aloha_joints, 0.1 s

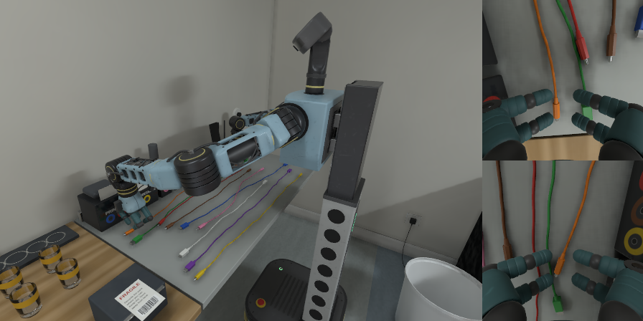R joints 66 41 -83 99 73 -81 55, 462 -141 21, -1 7 -100, 100 4 -1, 24, tips 19 -20 109, 19 20 109, -19 20 109, -19 -20 109. L joints 49 73 -61 79 85 -78 -2, 456 477 22, -1 -8 -100, -99 10 1, 24, tips 18 20 109, 19 -20 109, -19 -20 109, -19 20 109. Torso joints 663. Base. Camera -189 884 566, 47 -79 -40, -85 -52 2
[0.863, 1.266, -1.071, 1.381, 1.491, -1.360, -0.041, 0.21, 0.018, 0.020, 0.109, 0.019, -0.020, 0.109, -0.019, -0.020, 0.109, -0.019, 0.020, 0.109, 1.147, 0.722, -1.442, 1.728, 1.276, -1.413, 0.960, 0.21, 0.019, -0.020, 0.109, 0.019, 0.020, 0.109, -0.019, 0.020, 0.109, -0.019, -0.020, 0.109, 0.663, 0.000, 0.000, 0.000]

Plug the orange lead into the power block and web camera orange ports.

[0.867, 1.259, -1.074, 1.389, 1.470, -1.361, -0.020, 0.21, 0.018, 0.020, 0.109, 0.019, -0.019, 0.109, -0.019, -0.019, 0.109, -0.019, 0.019, 0.109, 1.147, 0.722, -1.442, 1.729, 1.276, -1.413, 0.960, 0.21, 0.019, -0.020, 0.109, 0.019, 0.020, 0.109, -0.019, 0.020, 0.109, -0.019, -0.020, 0.109, 0.663, 0.000, 0.000, 0.000]
